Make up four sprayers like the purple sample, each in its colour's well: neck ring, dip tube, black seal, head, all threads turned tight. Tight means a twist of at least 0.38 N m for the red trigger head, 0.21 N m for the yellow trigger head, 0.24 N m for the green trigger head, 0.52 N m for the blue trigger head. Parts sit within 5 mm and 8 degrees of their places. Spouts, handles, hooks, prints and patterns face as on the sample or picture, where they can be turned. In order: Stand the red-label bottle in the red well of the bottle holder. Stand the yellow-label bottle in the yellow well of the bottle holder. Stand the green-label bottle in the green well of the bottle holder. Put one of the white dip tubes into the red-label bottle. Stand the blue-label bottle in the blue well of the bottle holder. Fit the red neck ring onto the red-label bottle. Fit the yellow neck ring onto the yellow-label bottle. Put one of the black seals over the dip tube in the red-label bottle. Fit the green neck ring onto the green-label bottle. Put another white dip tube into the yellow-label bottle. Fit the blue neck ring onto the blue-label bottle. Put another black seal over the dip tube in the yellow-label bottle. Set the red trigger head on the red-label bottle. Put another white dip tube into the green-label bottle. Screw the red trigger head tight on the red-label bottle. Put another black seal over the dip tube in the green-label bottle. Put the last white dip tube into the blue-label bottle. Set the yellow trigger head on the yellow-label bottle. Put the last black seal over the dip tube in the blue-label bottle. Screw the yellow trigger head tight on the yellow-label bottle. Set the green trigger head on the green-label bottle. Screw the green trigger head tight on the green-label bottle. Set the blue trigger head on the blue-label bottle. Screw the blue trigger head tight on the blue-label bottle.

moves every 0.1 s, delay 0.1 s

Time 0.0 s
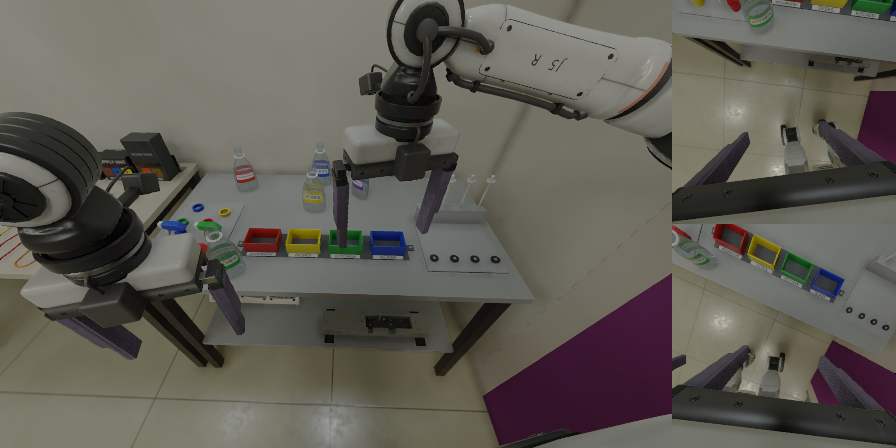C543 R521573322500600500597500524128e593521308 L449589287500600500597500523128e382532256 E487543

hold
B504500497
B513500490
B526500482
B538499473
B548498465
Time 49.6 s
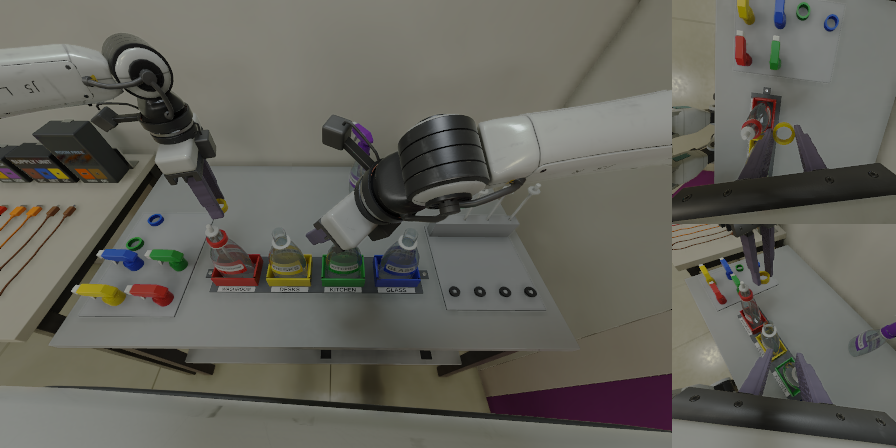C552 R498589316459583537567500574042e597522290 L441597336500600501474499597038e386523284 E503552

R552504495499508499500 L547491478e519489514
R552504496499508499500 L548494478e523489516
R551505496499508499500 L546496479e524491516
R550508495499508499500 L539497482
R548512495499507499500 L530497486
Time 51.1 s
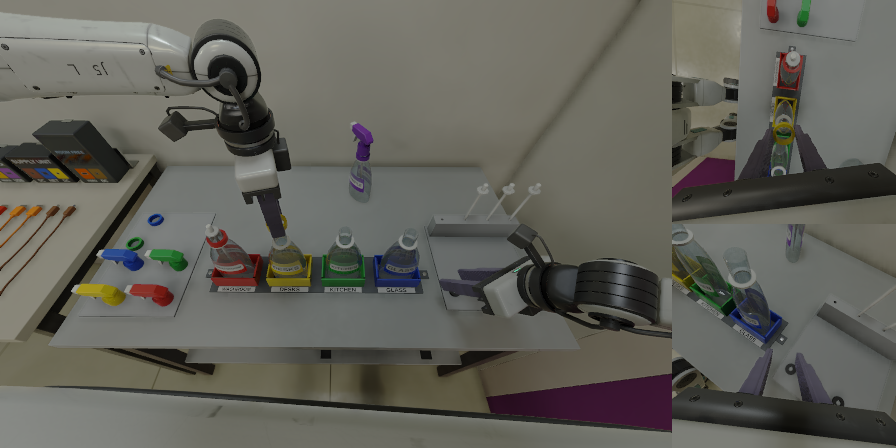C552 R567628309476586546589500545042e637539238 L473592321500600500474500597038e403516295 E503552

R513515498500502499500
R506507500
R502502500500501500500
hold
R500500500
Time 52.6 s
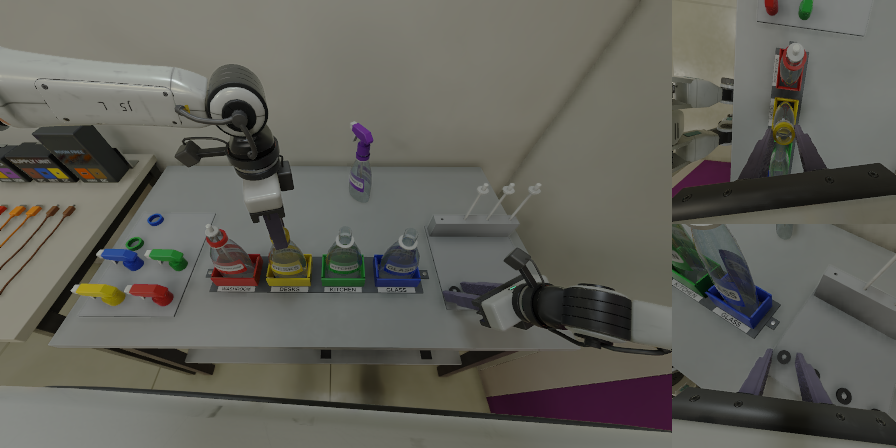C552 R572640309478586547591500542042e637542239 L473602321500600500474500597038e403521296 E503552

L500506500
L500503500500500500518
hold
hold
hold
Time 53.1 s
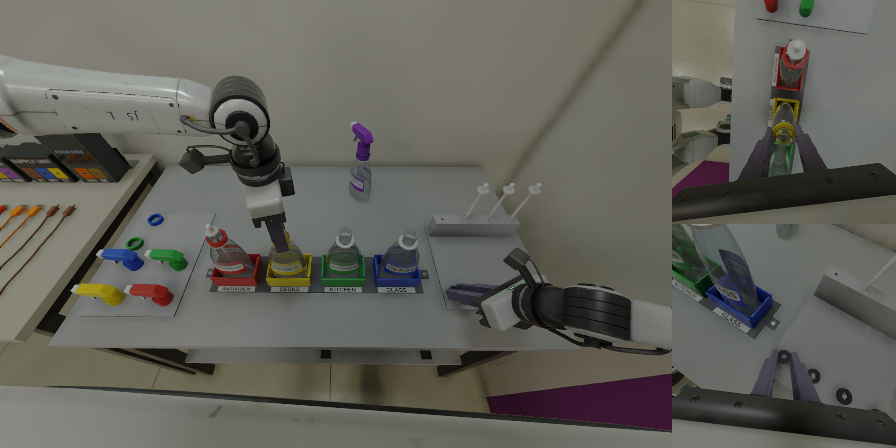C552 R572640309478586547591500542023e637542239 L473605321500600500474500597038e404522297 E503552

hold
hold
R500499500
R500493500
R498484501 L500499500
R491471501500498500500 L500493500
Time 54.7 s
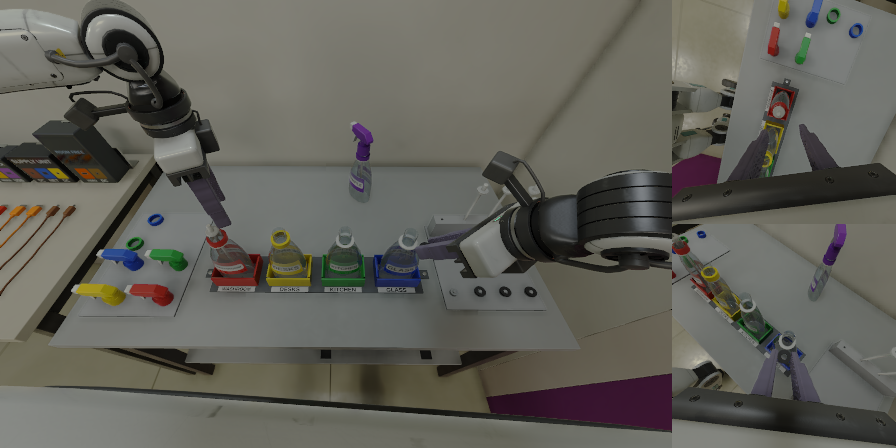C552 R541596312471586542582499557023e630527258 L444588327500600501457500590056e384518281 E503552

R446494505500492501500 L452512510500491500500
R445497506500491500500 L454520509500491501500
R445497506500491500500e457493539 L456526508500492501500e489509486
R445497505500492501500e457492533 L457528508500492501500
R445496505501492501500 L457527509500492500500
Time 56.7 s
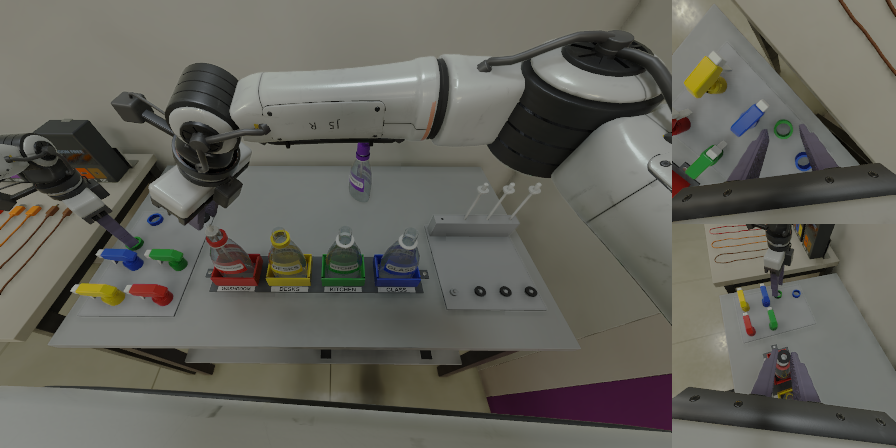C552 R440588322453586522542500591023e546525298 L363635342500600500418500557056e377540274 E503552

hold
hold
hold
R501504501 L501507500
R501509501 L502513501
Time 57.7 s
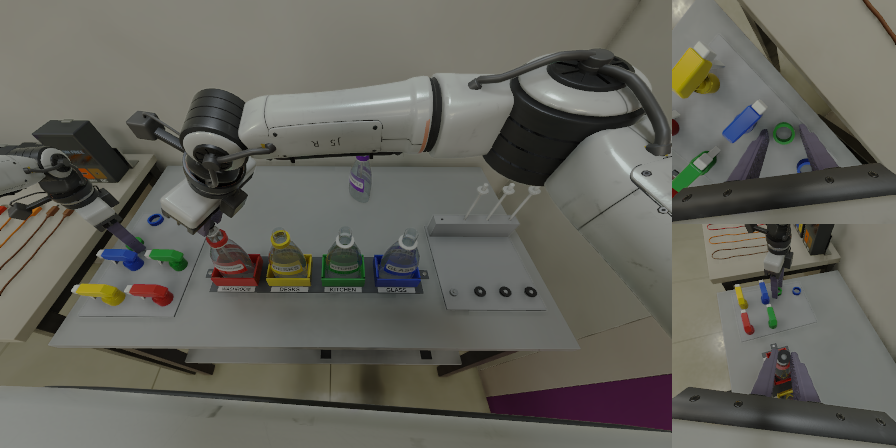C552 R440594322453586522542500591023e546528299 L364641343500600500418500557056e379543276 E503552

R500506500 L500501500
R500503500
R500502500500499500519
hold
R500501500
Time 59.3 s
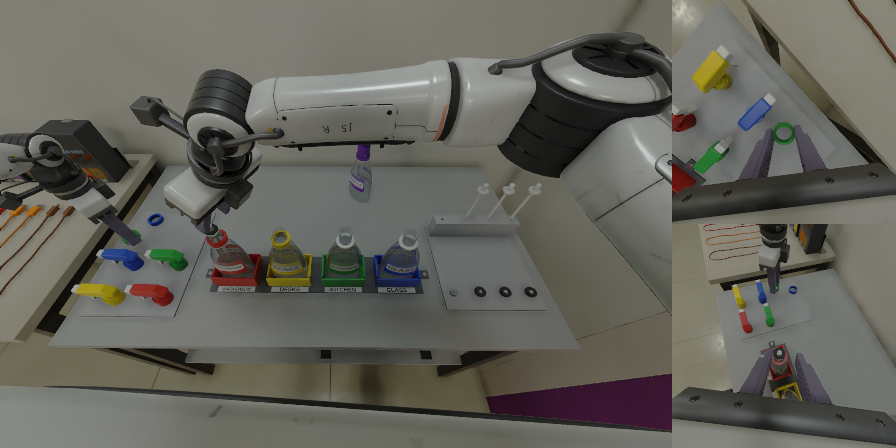C552 R445588323455586523546500589042e551525299 L369631342500600501419499559038e375537271 E503552

R554502513498511497500 L545473494499506499500
R554502513498511497500 L545473493500506499500
R554502513498511497500 L545472493500506499500e500488499
R555502513498511497500 L545472493499506499500
R555503512498511497500e536494491 L545473493499506500500
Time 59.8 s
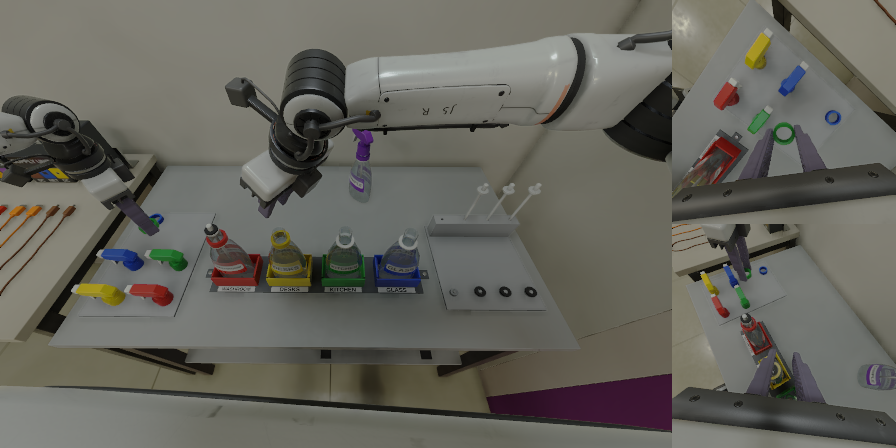C552 R474588330463588529562500578030e573521299 L393615338500600501427499568038e373531267 E503552

R554503512498512498500e535494489 L545473493499507500500
R554502512498511498500 L545473494500507499500
R555502512497511497500 L545473494500506499500
R555502512497511497500 L545473493499506500500
R554502512498511498500 L545473493499506500500
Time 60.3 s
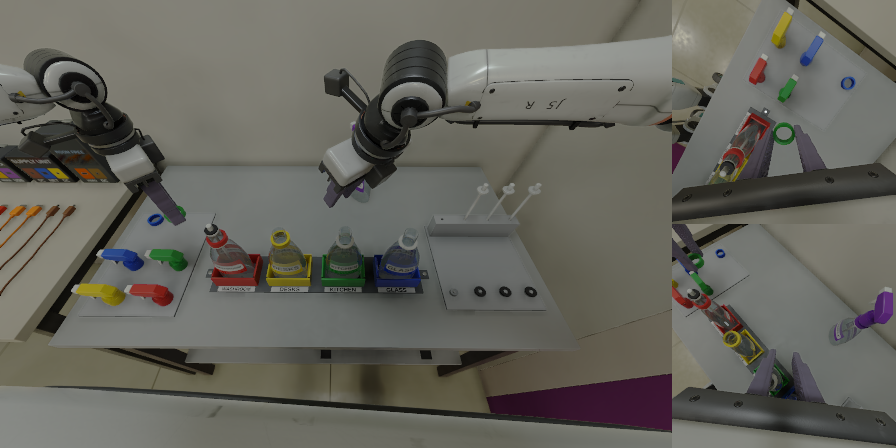C552 R505589337474591532578500563030e593520292 L418600335500600501436499577038e376525272 E503552

R554502512498511498500 L546476493500506499500e516485517
R554502512497511498500 L547481493500507499500e519486519
R554502512497512498500 L549490493500507500500e523489522
R554502512498512498500 L552498492499507500500e526492524
R554502512498511499500 L553502492500508499500e529493524
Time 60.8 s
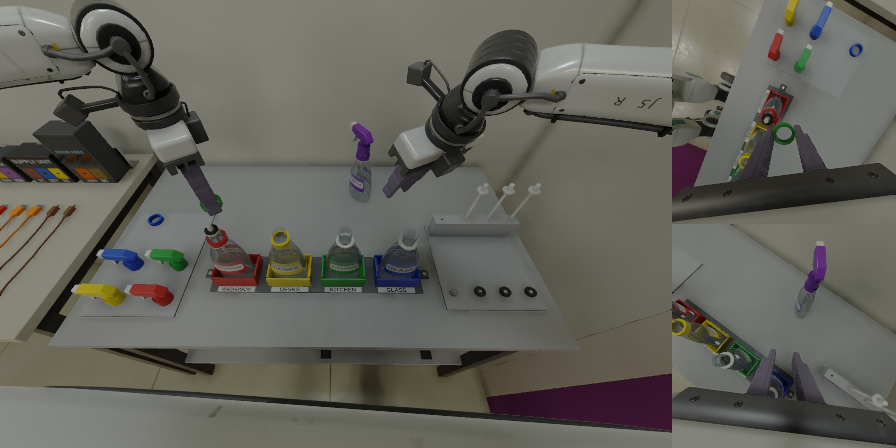C552 R535590343484593532589500545030e610521282 L444589331499600500446499584038e386518283 E503552

R555502512497511499500 L552503492500508499500
R554502511497511498500 L552503492500507499500
R553502511497511498500 L552503493500507499500
R553502511497511499500e511500487 L552503493500507499500
R551501511498511499500 L552503492500507499500
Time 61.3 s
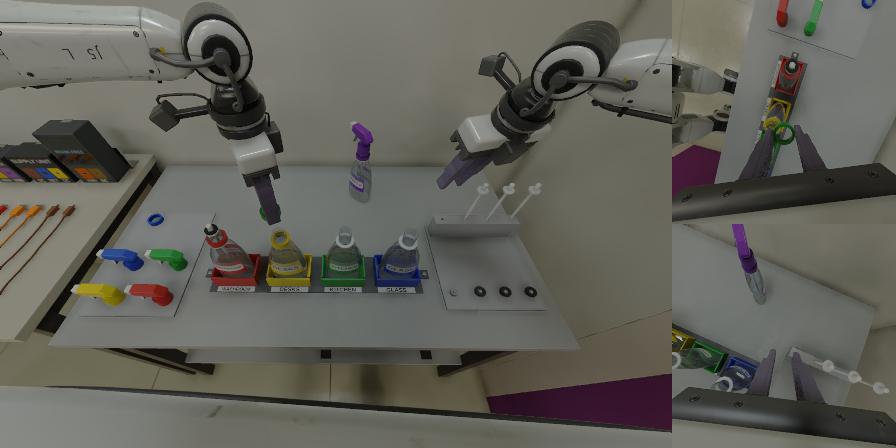C552 R565591350492595530597500525030e620523273 L473590326500600500459500591038e405515296 E503552

R544501509498509499500 L552502492500507500500
R534501507498507499500 L550502493500507500500
R521501505500505499500 L542502494500506499500e537498508
R509500503 L532502495501505499500
R503499501500501500500 L519501497501503499500
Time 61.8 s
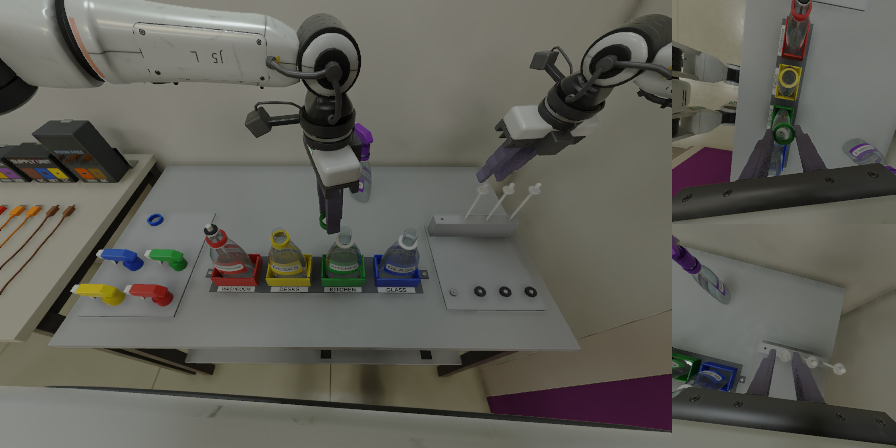C552 R586592354497596527600500509030e623524269 L500591322499600499471501596038e428515304 E503552

L510501499
hold
L501500500500501500500
hold
hold
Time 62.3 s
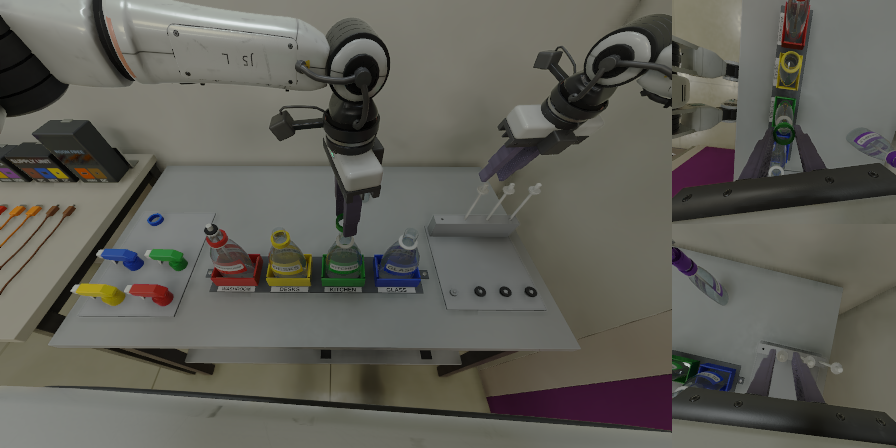C552 R587592354498596527600500508030e623524269 L506592322500600500474500597038e433515304 E503552

hold
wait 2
R499507499 L499506500
R499513498 L499512501
R500515499 L500516501
R500514499 L500517500
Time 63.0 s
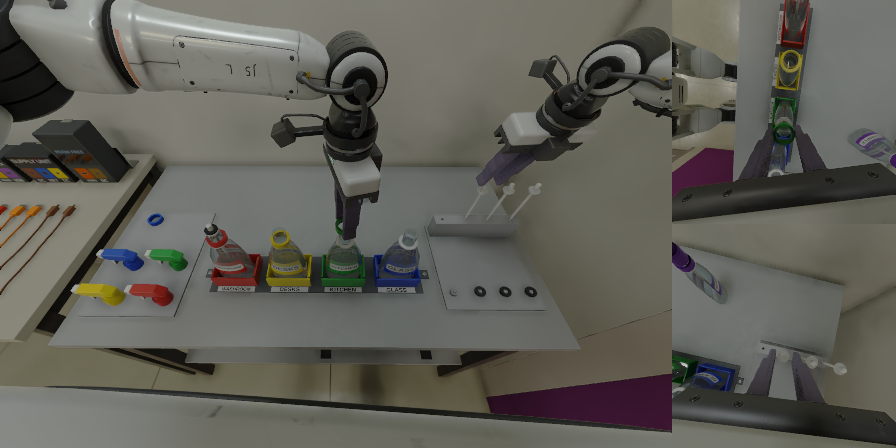C552 R587595354498596527600500509030e623525269 L506595322500600500474500597038e433516305 E503552

R500510500 L500516500
R500506500500500500477 L500514500
L500512500
L500509500
L500506500
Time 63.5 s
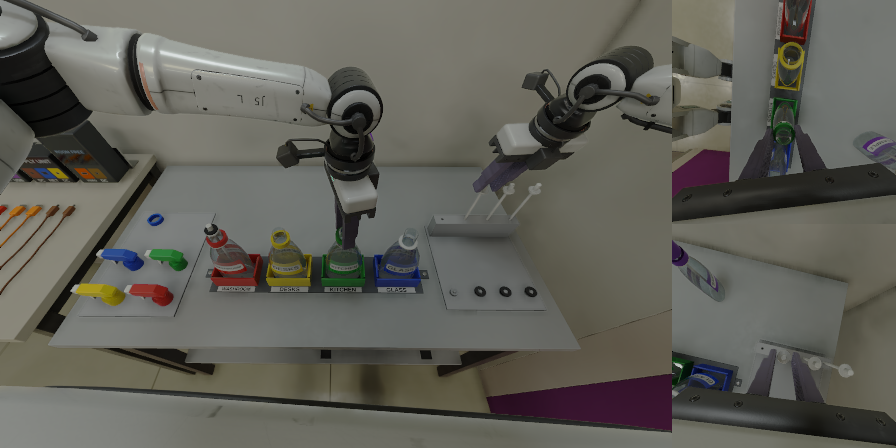C552 R587599354498596527600500509017e623527269 L506603322500600500474500597038e434521306 E503552

L500504500500500500519
hold
hold
hold
hold
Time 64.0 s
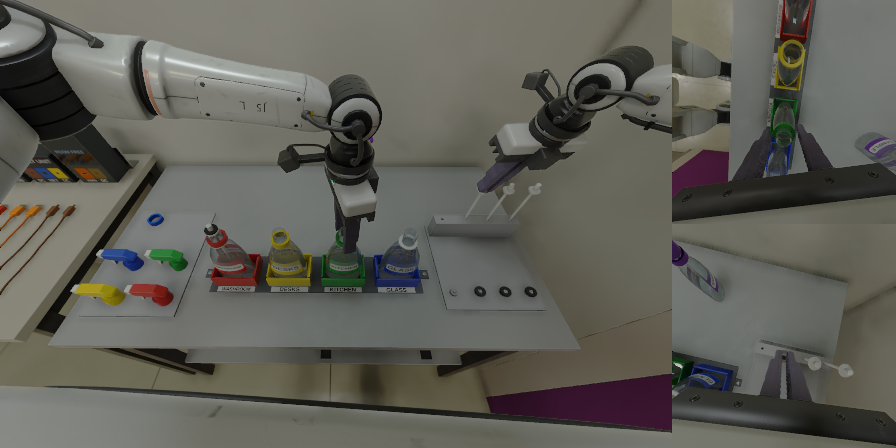C552 R587599354498596527600500509009e623527269 L506605322500600500474500597056e434522306 E503552

hold
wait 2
R500493500 L500493500
R500483500 L499484500
R499468500 L494474501500501500500
R497457499500499500500e498482498 L487469504500503500500
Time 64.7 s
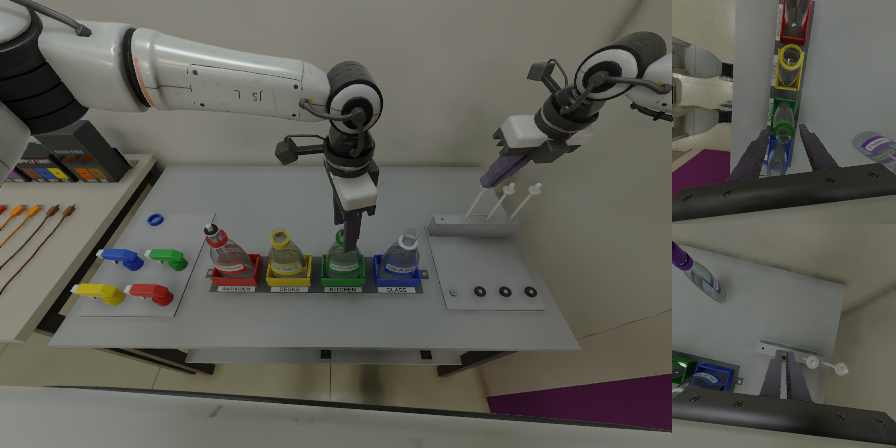C552 R587594354498596527600500509009e623526269 L505600322500600500474500597057e433520306 E503552

R486458496 L472479508500507501500
R473467493500498500500 L458492512499511502500
R461476490500496500500 L450499515499513502500
R454482487499496500500 L449501515500513501500
R451484486499496500500 L449502514500513502500e464502487
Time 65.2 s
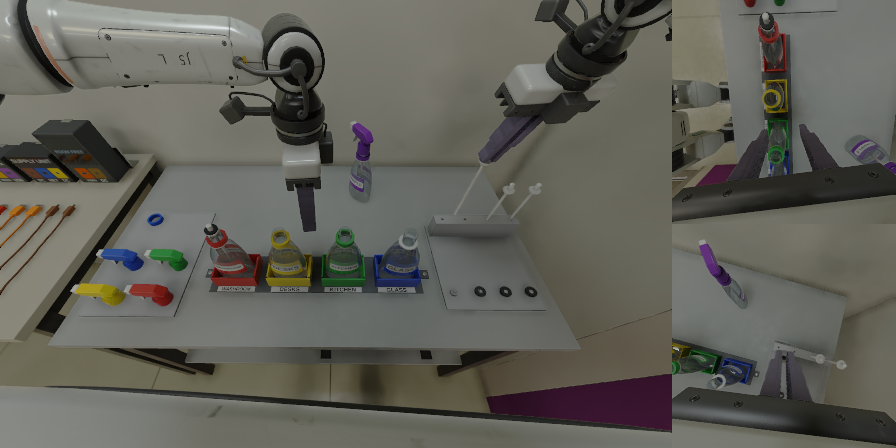C552 R573575350497596528599500513009e620517270 L485592328498600500492500600057e419517302 E503552

R451484486500495500500 L449503515500513502500e467502486
R451484486500495500500 L450506516500512502500e470505486
R451485486500496500500 L450510515500512502500e472508486
R450484486500496501500 L450512515500513502500e475508486
R451484486499495501500 L451514515500513502500
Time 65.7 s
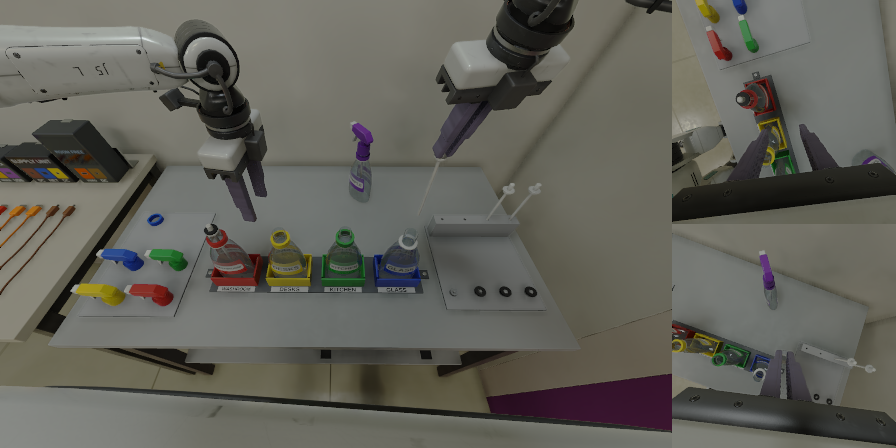C552 R546566342495596527598499521009e610510278 L457596336496600501516500599057e400520294 E503552

R451485486499495500500e471483513 L452515514500512502500
R451484487500496500500 L452517514501512502500
R451484486500496500500 L453519515501512502500
R451485486500495501500 L454520515501512502500
R451485487500495501500 L454521514501512502500
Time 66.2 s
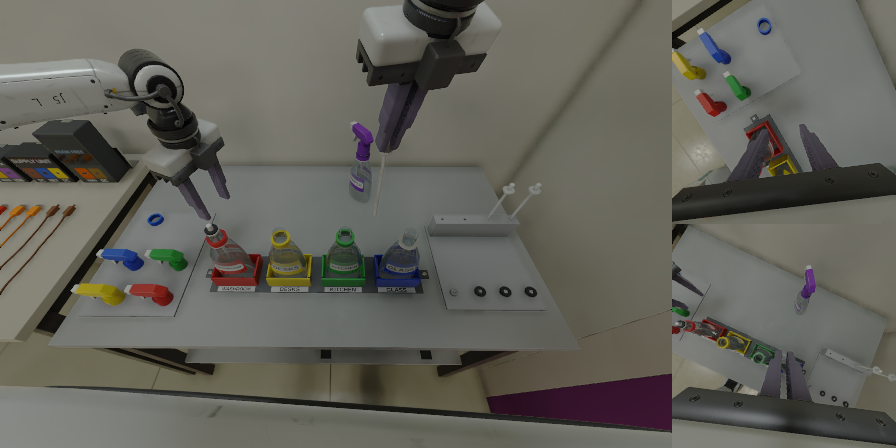C552 R518557334493596526596499529009e593502285 L431605344493600503539500592057e388525286 E503552

R451486486500496500500 L454522514501512501500
R450489485500496500500 L453521514501512501500
R450493486500495501500e460491504 L453520514501512502500
R450496486500495501500e459492502 L455521514501512502500
R452497486500496501500 L455521515501512501500
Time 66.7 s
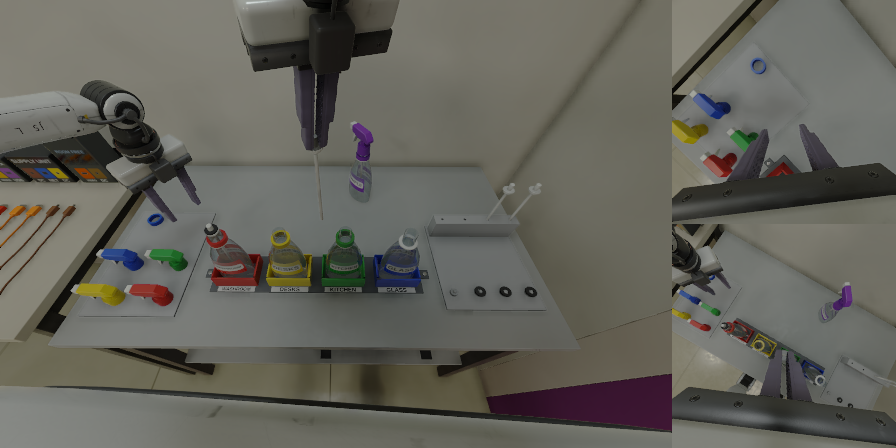C552 R491551327490596525593500537009e572496289 L405617352492600505559500581057e382532281 E503552

R459497488500496500500 L454521515502512501500
R468497491500497500500 L454521514502512501500
R480498495500498501500 L455520514501512502500
R490500498 L457519514501511502500
L464517513502510501500
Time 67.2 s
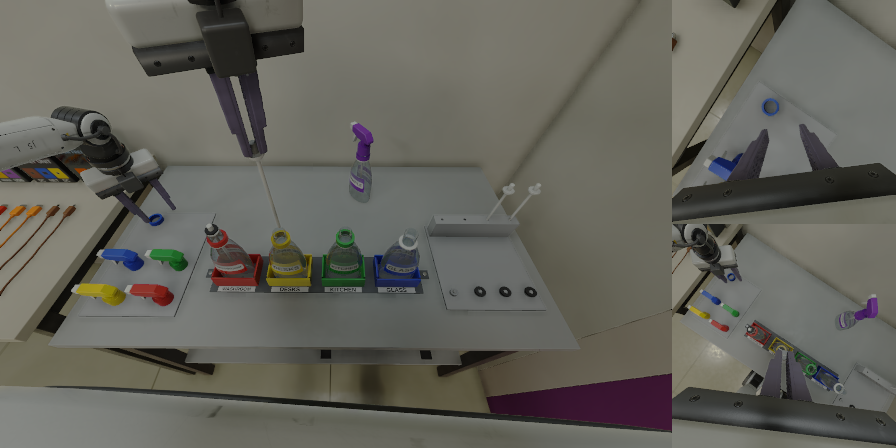C552 R473550322489596524591500542009e554495289 L379629360492599509575500566057e383539281 E503552

L472513510502508501500
L483508506501505501500
L492503504
hold
hold
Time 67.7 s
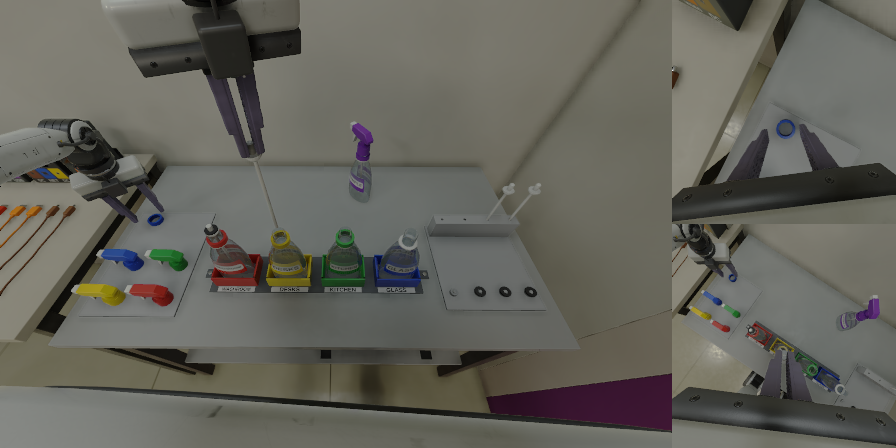C552 R473550321488596525591500542009e553495289 L368634363492599511582500558057e387545285 E503552

L500500500
hold
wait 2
R501506500 L501507501
R502514500 L502513503
R501523501 L502516502
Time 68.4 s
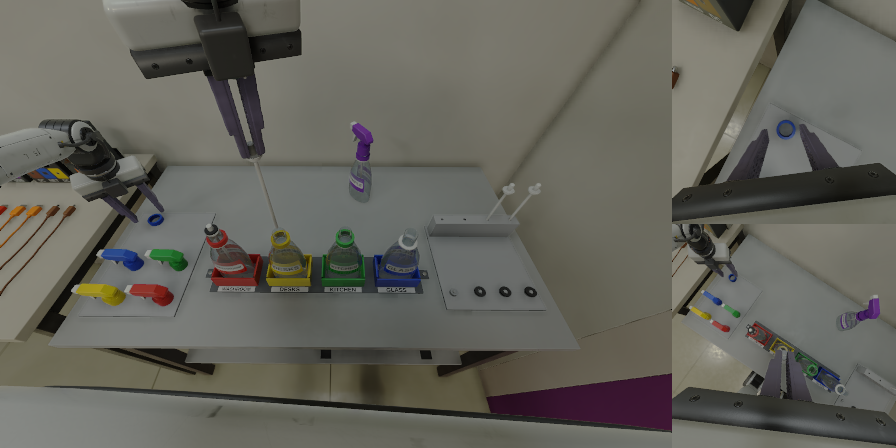C552 R473551321488596525591500542009e554495289 L368635363492599511581500558057e388545286 E503552

R500529501 L501514501
R500534500 L500510500
R500538500 L500506500500501500478
R500539500
R500539499e500512505
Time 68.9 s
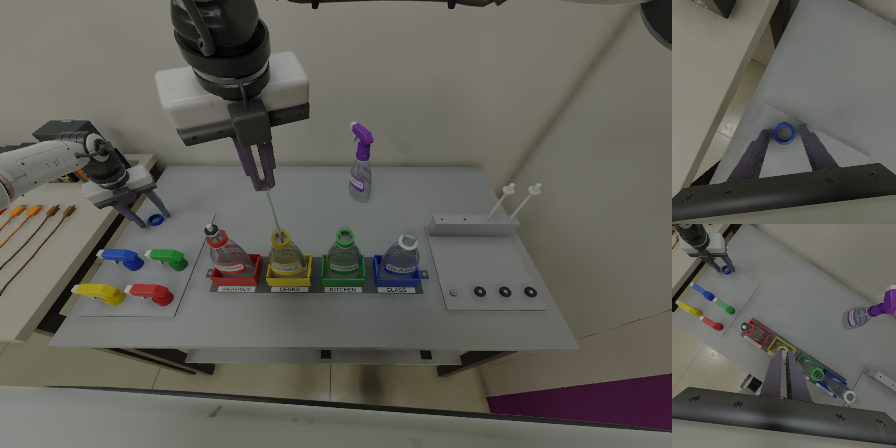C552 R473568322489596525591500542009e555502293 L368641364492599511582500557057e391549288 E503552

R500537499e499513505
R500534500e498514505
R500530500
R500526500
R500520500
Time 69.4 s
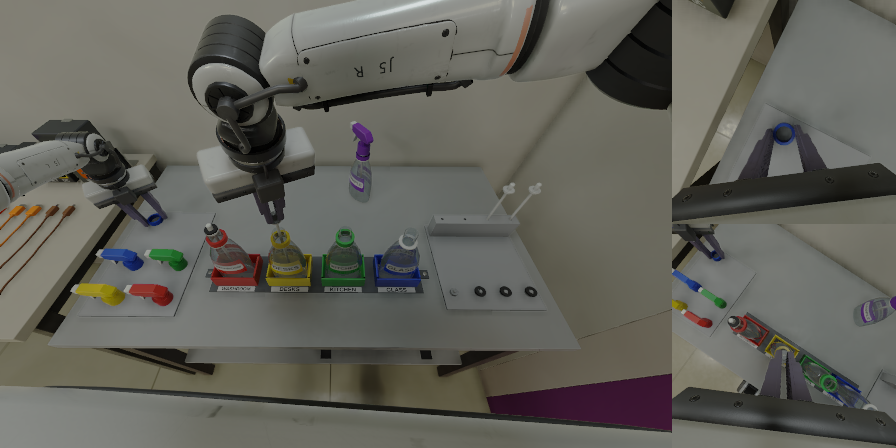C552 R473588321488596524591500543009e555509296 L368641364492599511582500557038e391549288 E503552

R500515500
R500509500
R500505500500500500521
hold
hold
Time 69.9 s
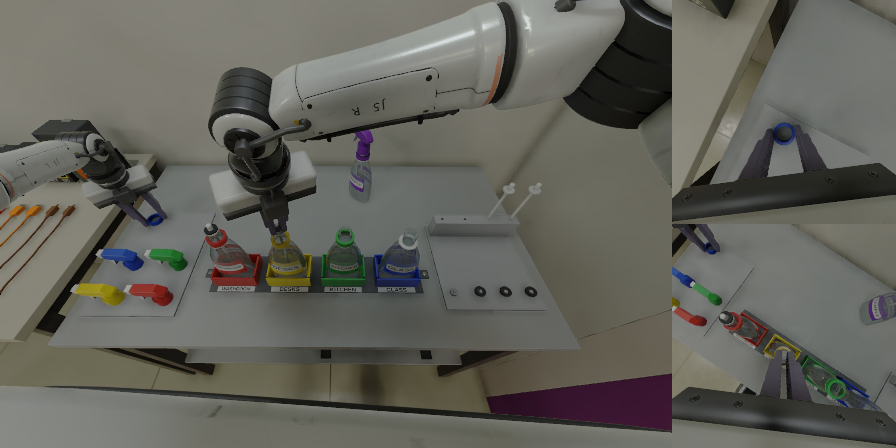C552 R473595322488596525591500542009e554513297 L368641364492599511582500557038e391549288 E503552

hold
hold
hold
hold
hold
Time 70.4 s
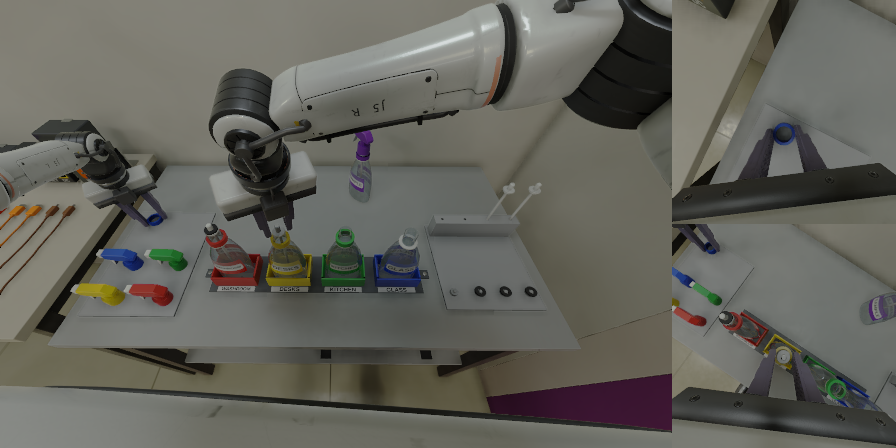C552 R473595322488596525591500542030e554513297 L368641364492599511582500557038e391549288 E503552

hold
hold
R500493500 L500493500
R502486500 L502485500
R511480498 L512477497e487478492
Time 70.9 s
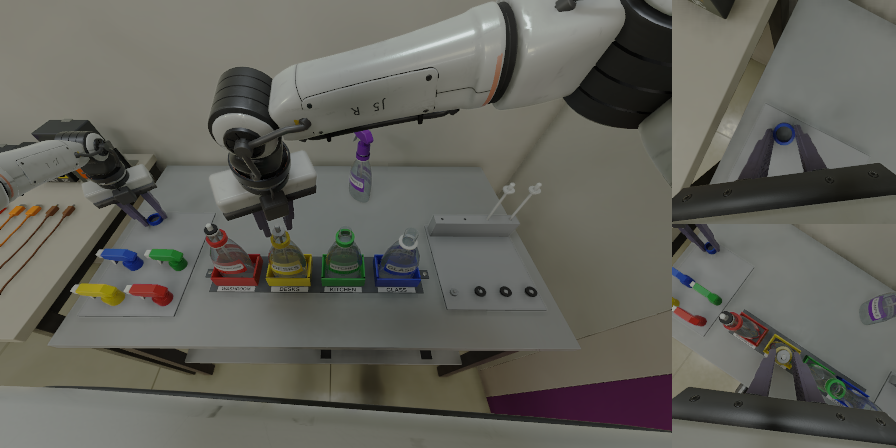C552 R473594322488596525591500543030e554512297 L368640364492599511582500557038e391549287 E503552

R522480497500501500500 L524473493e482475486
R536489496499502499500 L537476490e484478486
R547501495498502499512 L546482488
R552506495498502499500 L550485487
R552506494498502499500 L551485487
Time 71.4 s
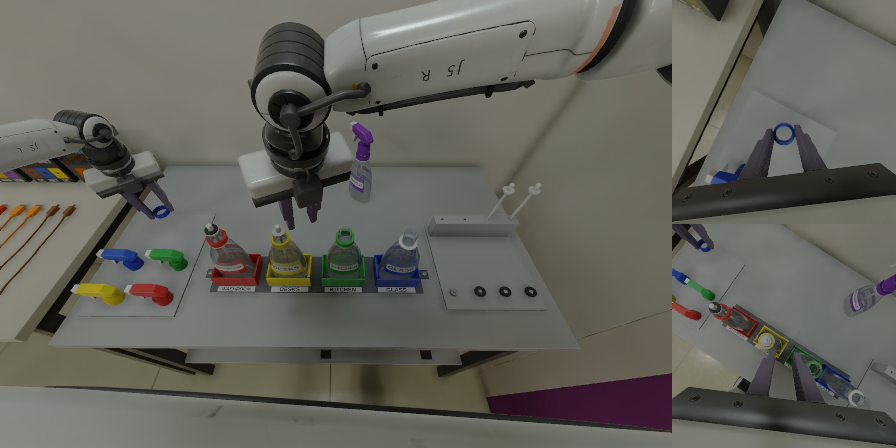C552 R488588320489597524591500541030e569508295 L384628360492599512582500557038e383537281 E503552

R551506494498503499500 L551486488
R552506494498503499500e544501485 L550486488
R552506494498502498500e545500481 L550485487
R552506494498502498500 L550485487
R552507494498502499500 L550486487
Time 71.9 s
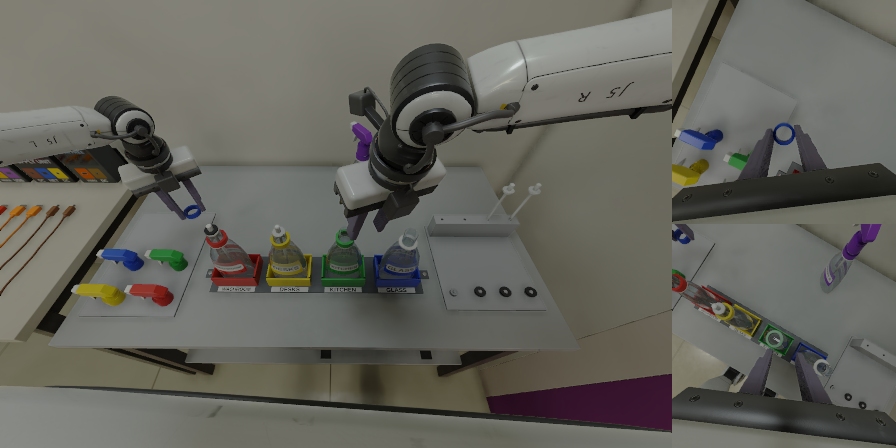C552 R517591317491597521593500537042e595509288 L412620353492599512582500557038e383532282 E503552

R552508495498503499500 L550485488
R551511495498503499500 L550485488e517488515
R548516494498502498500 L550485488e519489516
R544523495498502498500 L549486487e522492517
R541530496498502499500e525517475 L549486487
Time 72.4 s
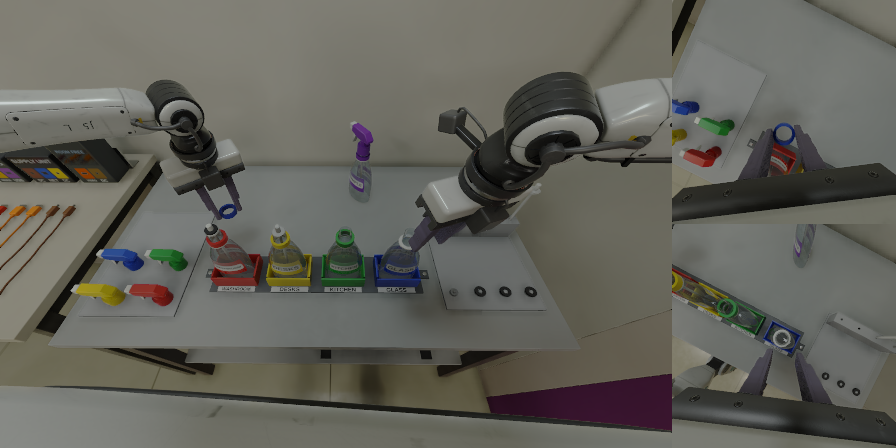C552 R546597314494598518595500532042e618516272 L439612346492599512582500557038e391528289 E503552

R539534496e521517476 L550486488
R538535496499502499500 L550485488
R538536496499502499500 L549485487
R538535496499502499500 L549485488
R538535496499502499500 L550486487
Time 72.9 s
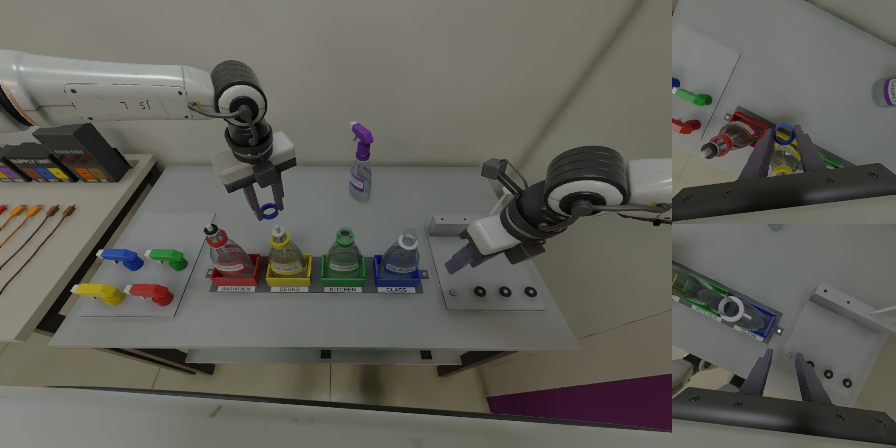C552 R568615311495599516596500529042e629526259 L467603339492599511582500557038e406523298 E503552

R536534496499502499500 L550486488
R530529496 L550485488
R524522498499501499500 L550485488
R515513499e503508494 L549487487
R507506499 L550489488e545491502
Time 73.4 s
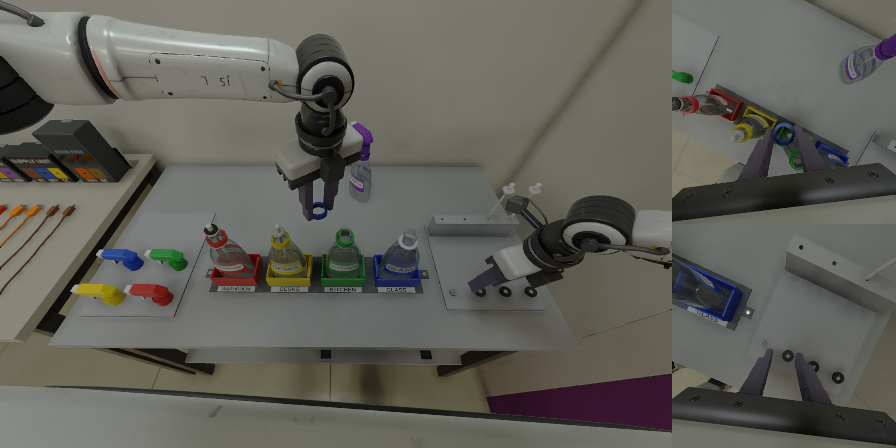C552 R585632309496599513596500527042e634533250 L495595332492599511582501557038e428519305 E503552

L551493487e547495500
R500500500 L551497487
L550499487
L549499488
L542499490
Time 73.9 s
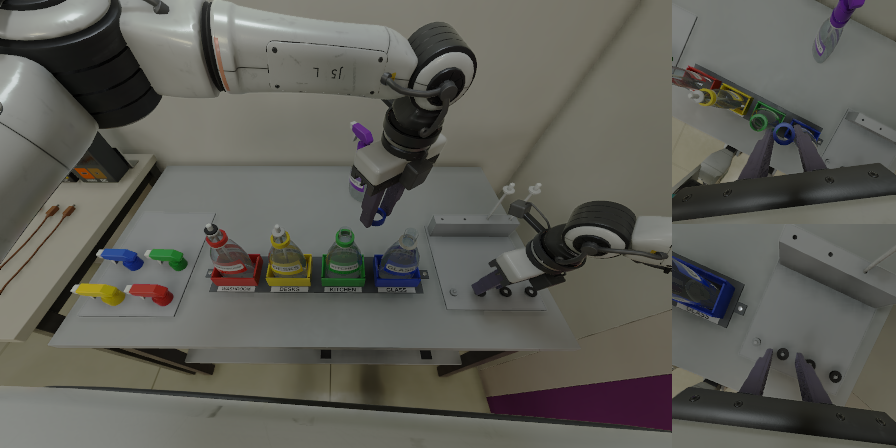C552 R587634309497599513596499526042e634534249 L523592325492599511582501557038e455518304 E503552

L533500492
R500500501 L520500495
L509500498
L503500500
hold
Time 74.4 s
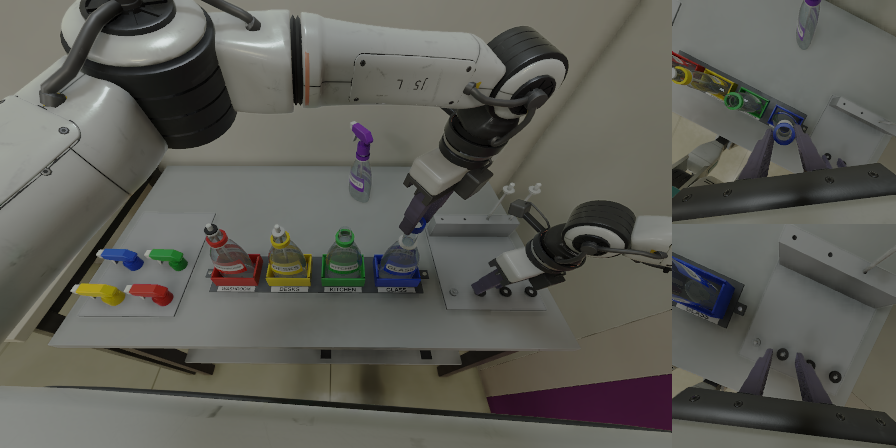C552 R587634309497599513596499526042e634534249 L538591321492599511582500557038e470519300 E503552

hold
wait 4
R499506499 L500506499
R499512498 L499512498
R500514499 L499516499
R500512500 L500516500
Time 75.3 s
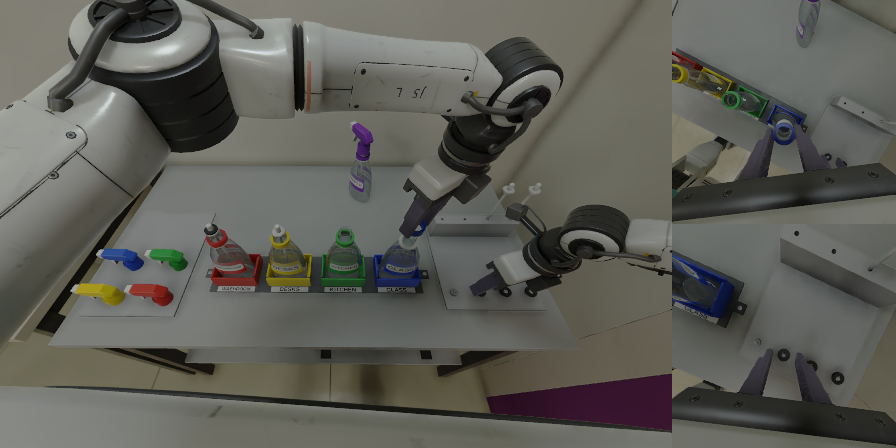C552 R587636309497599513596500527042e634535250 L538594321492599511582500557038e470521300 E503552

R500508500 L501516500
R500505499500500501478 L500514500
R500502500 L500512500
L500509500
L500506500
